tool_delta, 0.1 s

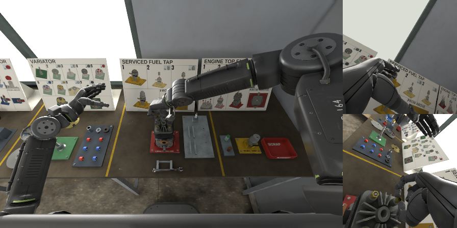R -56 489 351, 1 100 0, -91 1 42, 0, tips 8 32 90, 22 45 91, 5 36 59, -8 33 54, -18 34 48. L -255 375 376, 90 22 38, 35 17 -92, 81, tips 13 10 103, 18 -89 104, 3 -89 105, -11 -90 102, -24 -88 86. Base. Head 0 53. Camera 674, 0 80 60, 100 0 0

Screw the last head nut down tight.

R500500500500500500501t507505497i496494497m500500500r500500500l500500500 L500500500500500500500 B500500500
